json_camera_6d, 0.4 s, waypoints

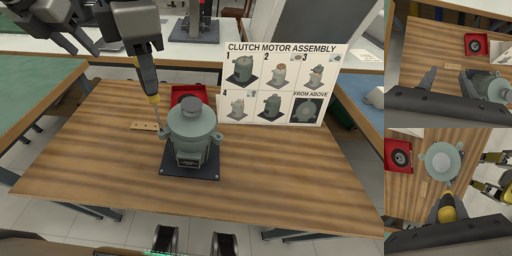R -80 -88 283, 0 63 78, 40 71 -57, 29. L -266 -190 373, 12 26 96, 98 14 -16, 53. Base. Head 6 51. Camera 490, 0 -63 -78
{"right": {"position": [-0.080, -0.088, 0.283], "rotation": [0.915, -0.311, 0.257, 0.404, 0.712, -0.574], "gripper": 0.029}, "left": {"position": [-0.266, -0.190, 0.373], "rotation": [0.177, -0.956, 0.233, 0.977, 0.142, -0.161], "gripper": 0.053}, "base": [0.000, 0.000, 0.000], "head": [0.107, 0.888]}

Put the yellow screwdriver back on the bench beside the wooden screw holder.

{"right": {"position": [-0.086, -0.112, 0.266], "rotation": [0.829, -0.387, 0.403, 0.549, 0.702, -0.454], "gripper": 0.000}, "left": {"position": [-0.248, -0.189, 0.363], "rotation": [0.494, -0.868, 0.048, 0.759, 0.403, -0.512], "gripper": 0.053}, "base": [0.000, 0.000, 0.000], "head": [0.108, 0.888]}
